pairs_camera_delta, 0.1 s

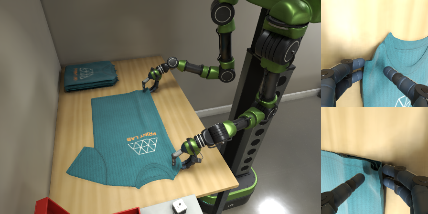R -85 -116 1496, -46 76 47, 81 14 57, 29, tips 0 -25 145, 12 21 147, -12 21 147. L 84 263 1043, -45 76 47, -87 -26 -41, 30, tips 0 23 145, 12 -24 146, -12 -25 146. Base. Camera 1716, 1 -77 -64

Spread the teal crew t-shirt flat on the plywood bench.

R: position x=+1 y=-2 z=+0 rotation rx=+0.0 ry=+0.3 rz=-0.4 grip=+38 thumb thumb_x=+0 thumb_y=-17 thumb_z=+0 index index_x=+0 index_y=+19 index_z=-1 middle middle_x=+0 middle_y=+19 middle_z=-1 | L: position x=+0 y=+0 z=+0 rotation rx=+0.2 ry=+0.1 rz=-0.1 grip=+36 thumb thumb_x=+0 thumb_y=+18 thumb_z=+0 index index_x=+0 index_y=-16 index_z=+0 middle middle_x=+0 middle_y=-15 middle_z=+0 | base forward=+0 left=+0 turn_left=+0.0
